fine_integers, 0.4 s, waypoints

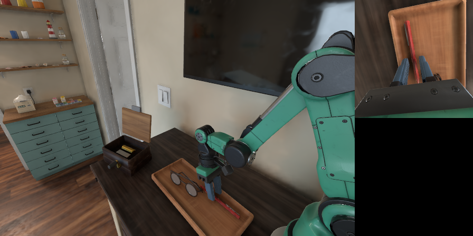R 222 -11 31, -30 1 -96, 4 100 0, 21. Camera 68 278 418, 66 -61 -44, -68 -73 0
22240,-1068,3139,-533,-28407,-87,2100

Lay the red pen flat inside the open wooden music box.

22211,-1075,2363,-549,-28418,-92,0
